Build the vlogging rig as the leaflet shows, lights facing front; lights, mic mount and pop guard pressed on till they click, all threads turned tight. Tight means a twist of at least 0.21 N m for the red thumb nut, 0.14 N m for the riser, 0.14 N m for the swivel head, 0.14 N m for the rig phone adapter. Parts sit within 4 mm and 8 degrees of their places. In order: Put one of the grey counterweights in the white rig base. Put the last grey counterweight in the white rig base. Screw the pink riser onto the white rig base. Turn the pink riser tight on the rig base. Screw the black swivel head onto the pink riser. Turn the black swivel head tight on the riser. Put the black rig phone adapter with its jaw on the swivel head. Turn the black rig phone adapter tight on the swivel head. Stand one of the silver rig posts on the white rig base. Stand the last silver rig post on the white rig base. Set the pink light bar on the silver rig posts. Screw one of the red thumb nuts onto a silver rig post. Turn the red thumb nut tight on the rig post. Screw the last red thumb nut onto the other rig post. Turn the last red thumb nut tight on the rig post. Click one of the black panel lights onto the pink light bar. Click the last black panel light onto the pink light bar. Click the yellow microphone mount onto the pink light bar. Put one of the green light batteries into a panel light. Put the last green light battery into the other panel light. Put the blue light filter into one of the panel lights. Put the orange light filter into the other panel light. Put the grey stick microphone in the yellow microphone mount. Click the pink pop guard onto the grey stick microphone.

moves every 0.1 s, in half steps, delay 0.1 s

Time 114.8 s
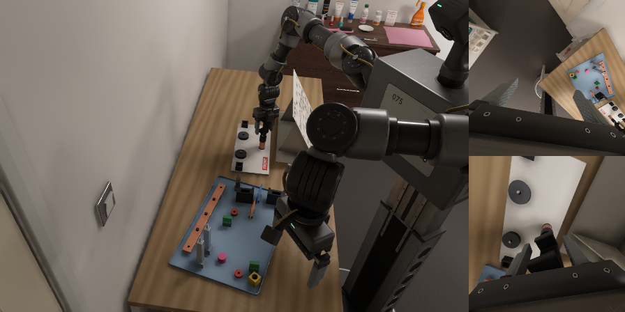C541 R549767597500600500587500550059e569638599 L536658355500600500455500589110e599584354

hold
hold
hold
R498498499500508500500
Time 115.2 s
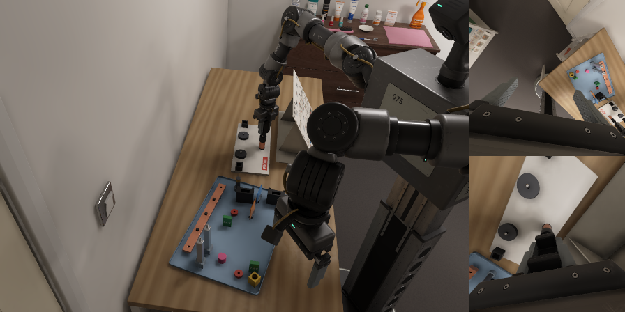C541 R549767597500600500579500561036e569638599 L536658355500600500455500589110e599584354

R498500499500544500500
R498500499500586500500
R500500500500612500500
R500500500500618500500
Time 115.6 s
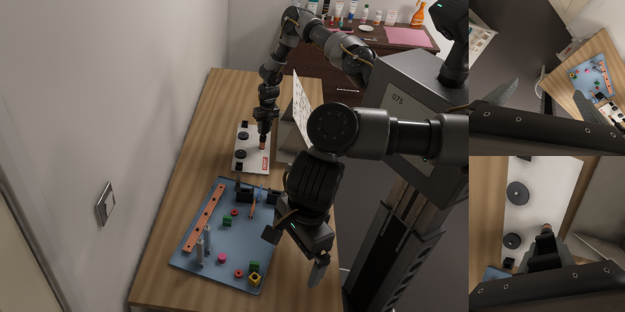C541 R549767597500600500596500529036e569638599 L536658355500600500455500589110e599584354

R500500500500618500500
R500500500500616500500
R500500500500616500500
R501500498500618500500
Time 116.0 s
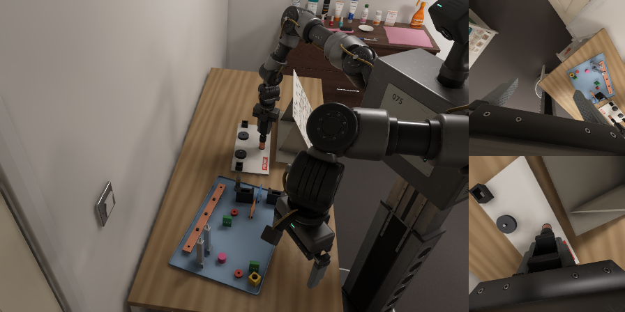C541 R549767597500600500588500452036e569638599 L536658355500600500455500589110e599584354

R501500498498618499500e508504503 Le500498500
R501500498498618499500
R501500498498618499500
R501500498498616499500
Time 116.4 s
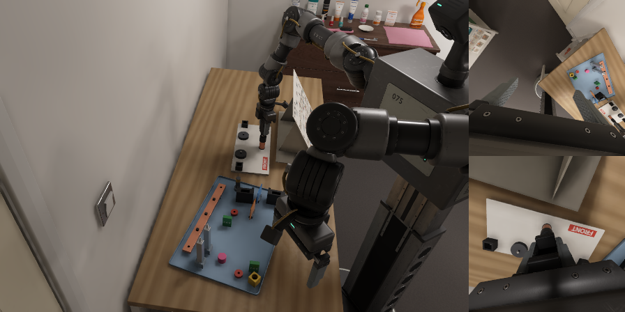C541 R549767597500600500527500404036e570638600 L536658355500600500455500589110e599584354

R501500498498616499500
R502500497498618499500
R502500497498618499500
R502500497498608499500
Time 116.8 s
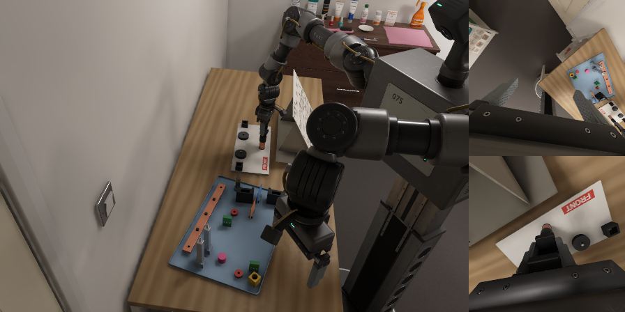C541 R549767598500600500450500413036e570638600 L536658355500600500455500589110e599584354

R502500497498572499500
hold
hold
R501500496498500499500
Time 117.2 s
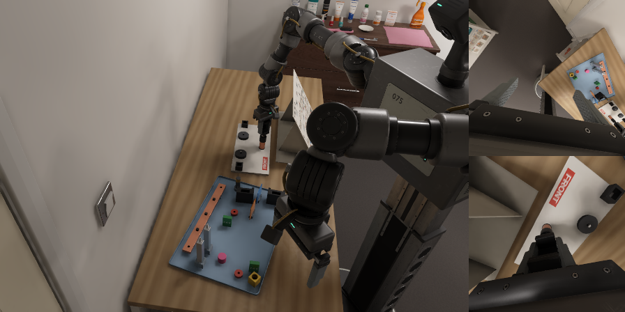C541 R549767598500600500419500441036e570638600 L536658355500600500455500589110e599584354

hold
hold
R501500498500500500500
hold
hold
hold
R500500500500500500500
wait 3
R500500500500500500527
